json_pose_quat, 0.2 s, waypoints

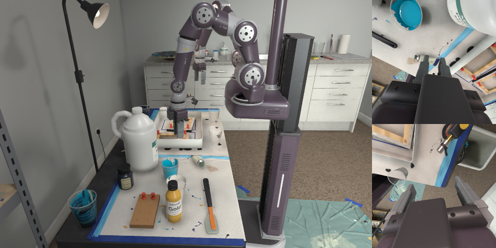R 321 -439 240, 1 -1 -100, 52 -86 1, 94. L 345 228 169, 1 -2 -100, 56 -83 2, 25. Base. Camera 151 1191 648, 15 -90 -41, -99 -15 -2
{"right": {"position": [0.321, -0.439, 0.240], "rotation": [0.004, 0.963, 0.269, 0.004], "gripper": 0.094}, "left": {"position": [0.345, 0.228, 0.169], "rotation": [0.011, 0.956, 0.294, 0.004], "gripper": 0.025}, "base": [0.000, 0.000, 0.000]}

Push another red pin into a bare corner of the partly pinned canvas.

{"right": {"rotation": [0.005, 0.963, 0.269, 0.004]}, "left": {"position": [0.357, 0.292, 0.167], "rotation": [0.002, 0.972, 0.234, 0.004]}}
